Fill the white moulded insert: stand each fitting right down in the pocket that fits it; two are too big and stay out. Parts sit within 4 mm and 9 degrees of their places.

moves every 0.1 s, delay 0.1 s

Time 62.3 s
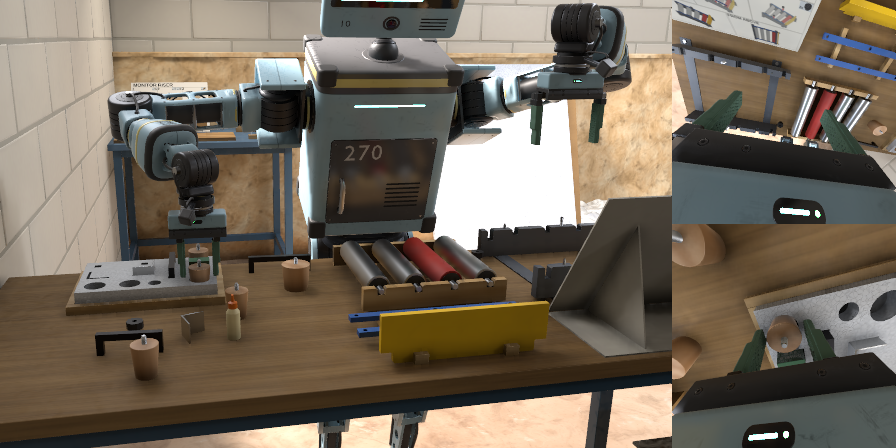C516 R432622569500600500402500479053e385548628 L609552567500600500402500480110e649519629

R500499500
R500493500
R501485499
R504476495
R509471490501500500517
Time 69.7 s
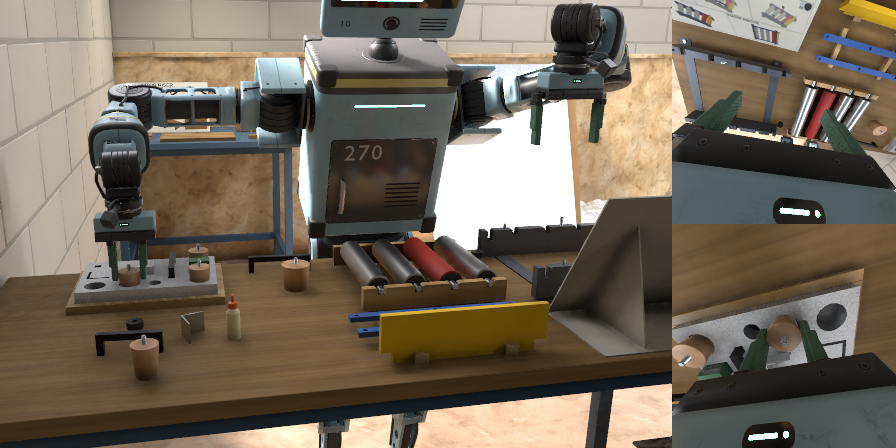C516 R398622562500600500402500479042e383544634 L609552567500600500402500480110e649519629

hold
R500500500
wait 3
R500500500500500500511
hold
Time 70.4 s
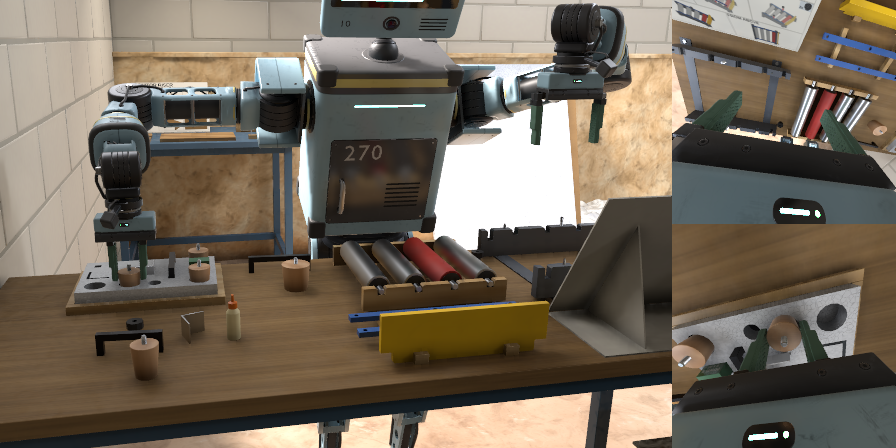C516 R398622562500600500402500479042e383544634 L609552567500600500402500480110e649519629

hold
hold
R500497500
R500488500
R502479498
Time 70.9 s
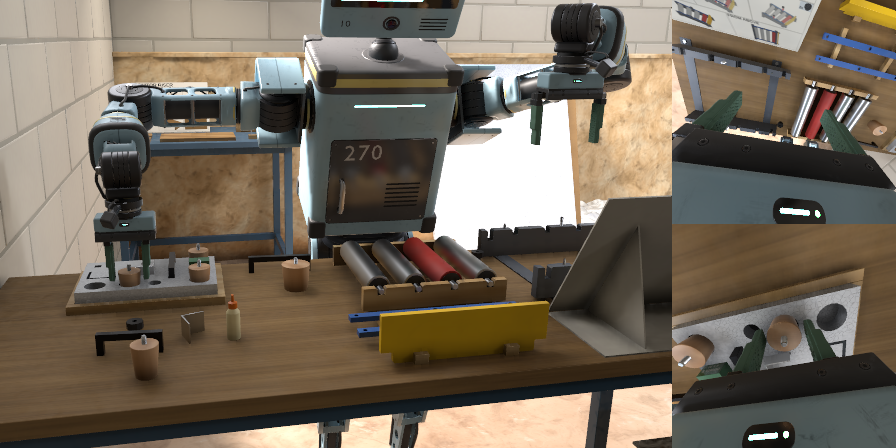C516 R398621562500600500402500479053e383544634 L609552567500600500402500480110e649519629

R507474493500498500500
R514477484500496500476
R524486471500495500500
R531495461501493500500
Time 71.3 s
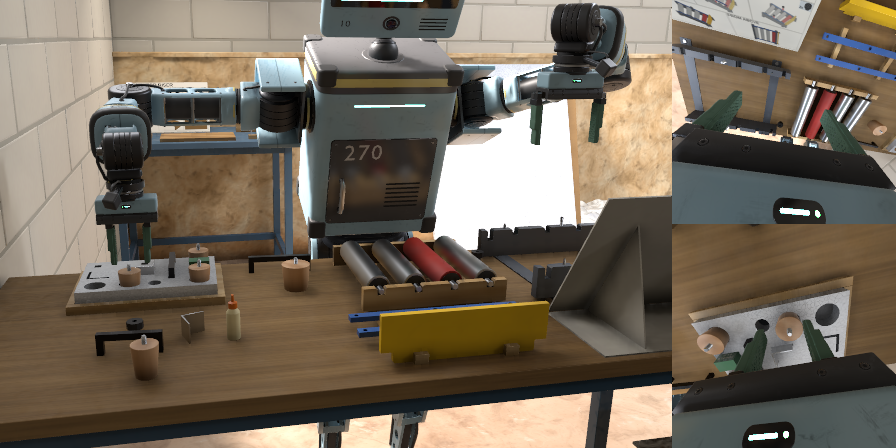C516 R402611558500600500403500476044e384544632 L609552567500600500402500480110e649519629

R536499454501490500500
R539500452500489500500
R540500452499489500500e531515451
R539501454499490500500e534510454
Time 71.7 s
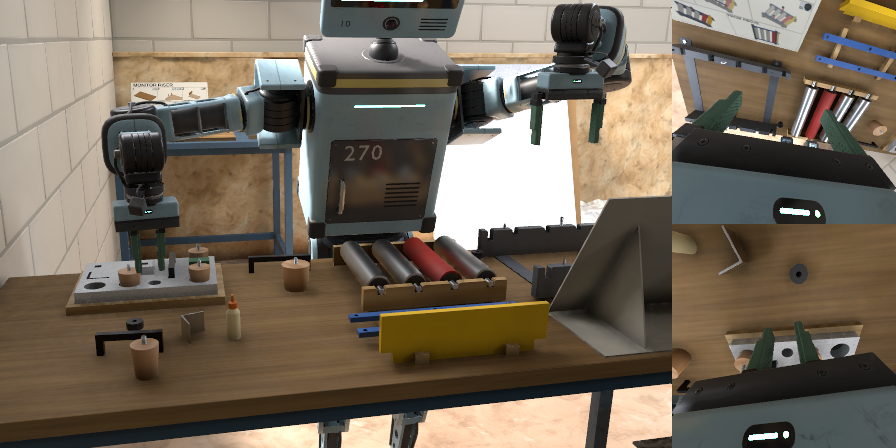C516 R417610539500600501407500463029e393554612 L609552567500600500402500480110e649519629

R535502459500492500500
R528507467500494500500
R518516478499496500500
R510522487499497500500
